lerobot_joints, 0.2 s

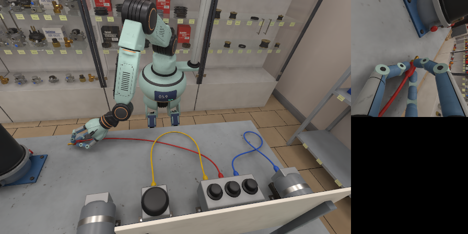R joints 27 45 105 74 -42 36, 439 -429 877, 11 -81 -57, -84 -39 39, 15, tips 0 -7 144, 15 9 146, -13 17 147. Torso joints 278. Base. Camera 953 -137 1480, -71 17 -68, 17 98 7
{"j1.pos": 26.8, "j2.pos": 45.2, "j3.pos": 104.7, "j4.pos": 73.7, "j5.pos": -42.0, "j6.pos": 35.8, "grip.pos": 10, "thumb_x.pos": 0.0, "thumb_y.pos": -6.9, "thumb_z.pos": 144.5, "index_x.pos": 15.1, "index_y.pos": 8.9, "index_z.pos": 146.4, "middle_x.pos": -12.9, "middle_y.pos": 17.4, "middle_z.pos": 147.4, "t1.pos": 277.5, "forward.pos": 0.0, "left.pos": 0.0, "turn_left.pos": 0.0}

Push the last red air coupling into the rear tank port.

{"j1.pos": 27.6, "j2.pos": 41.0, "j3.pos": 108.9, "j4.pos": 65.5, "j5.pos": -39.8, "j6.pos": 38.3, "grip.pos": 0, "thumb_x.pos": 0.0, "thumb_y.pos": 7.5, "thumb_z.pos": 136.2, "index_x.pos": 15.4, "index_y.pos": 9.0, "index_z.pos": 146.3, "middle_x.pos": -0.3, "middle_y.pos": -3.9, "middle_z.pos": 137.2, "t1.pos": 277.6, "forward.pos": -0.1, "left.pos": 0.0, "turn_left.pos": 0.0}
